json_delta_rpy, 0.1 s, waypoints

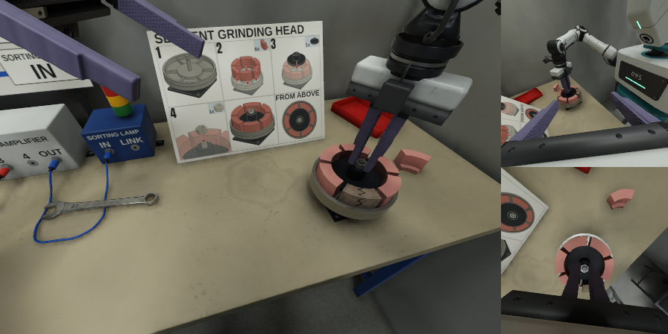R 417 -234 958, 0 0 -100, -74 -67 0, 18. L 407 76 1144, -30 -85 -42, -95 32 3, 128. Base. Head -3 46. Camera 151 -5 1227, 70 -4 -72, -6 -100 0

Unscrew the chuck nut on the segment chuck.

{"right": {"position": {"x": 0.2, "y": -0.1, "z": 0.1}, "rotation": {"roll": 0.0, "pitch": 0.0, "yaw": 41.9}, "grip": 0.00}, "left": {"position": {"x": 0.1, "y": 0.0, "z": 0.0}}, "base": {"forward": -0.2, "left": 0.0, "turn_left": 0.0}, "head": {"pan": -1.0, "tilt": -0.4}}
